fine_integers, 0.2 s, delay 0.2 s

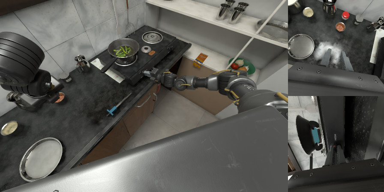R 670 -204 64, 78 52 -33, -18 -32 -93, 9. L 464 277 276, 38 33 -86, 65 -76 0, 31. Base. Head -17 58. Camera 117 -21 681, 51 -15 -85, -29 -96 0
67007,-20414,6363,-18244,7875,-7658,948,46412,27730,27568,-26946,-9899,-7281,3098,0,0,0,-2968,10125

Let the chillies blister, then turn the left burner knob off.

66869,-20271,6433,-18271,7809,-7652,655,46364,27748,27585,-26948,-9902,-7287,3098,16,1,-2,-2968,10125
